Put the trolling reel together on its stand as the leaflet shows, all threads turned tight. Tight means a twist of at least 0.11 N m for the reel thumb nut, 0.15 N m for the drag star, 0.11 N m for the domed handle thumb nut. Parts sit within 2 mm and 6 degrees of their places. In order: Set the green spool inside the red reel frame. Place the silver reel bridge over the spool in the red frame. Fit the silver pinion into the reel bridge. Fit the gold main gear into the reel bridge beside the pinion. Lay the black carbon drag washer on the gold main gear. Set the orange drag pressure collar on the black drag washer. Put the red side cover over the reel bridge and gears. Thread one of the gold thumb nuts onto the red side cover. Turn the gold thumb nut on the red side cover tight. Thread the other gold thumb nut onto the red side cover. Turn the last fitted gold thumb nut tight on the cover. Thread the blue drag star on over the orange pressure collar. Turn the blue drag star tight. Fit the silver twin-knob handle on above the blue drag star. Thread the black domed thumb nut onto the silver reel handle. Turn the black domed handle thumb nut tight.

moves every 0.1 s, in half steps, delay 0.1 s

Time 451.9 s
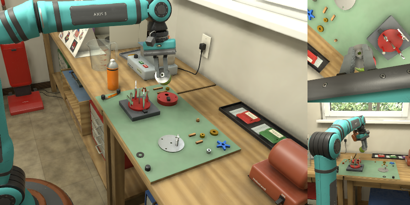C532 R518612471513597479402516510017

R573586435442514525500
R558596445442514523500
R542596456449512523500
R529588467453510521500
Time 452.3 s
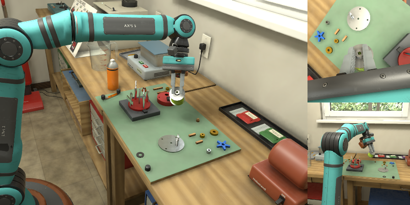C532 R530623460499587450401507515017

R519570477464506516500
R512548486474504513500
R504526491
hold
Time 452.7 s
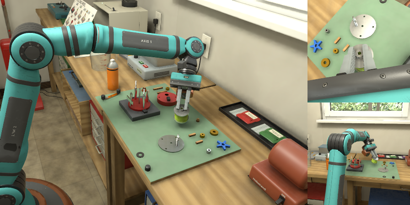C532 R535636455488573433402501518017

hold
hold
hold
hold
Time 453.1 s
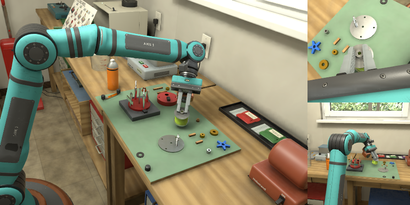C532 R535637455486571431402500519017

hold
hold
R496496501
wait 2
R496506501
R498516500
R498520500
R498520502
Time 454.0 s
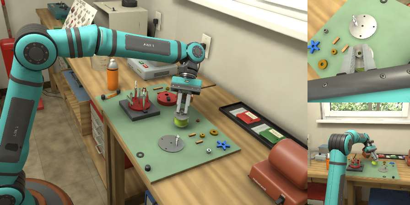C532 R535639455486571431402500519017

R499514506
R498508513
R501506516
R501506518
